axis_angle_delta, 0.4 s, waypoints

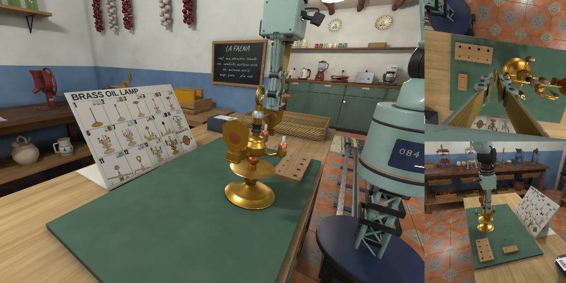R 591 -432 260, 0 0 -100, 100 -1 0, 12. Camera 1180 -260 355, -79 -50 -35, -55 84 3

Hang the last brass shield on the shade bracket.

position: -1.1 0.0 7.0; gripper: 1.9
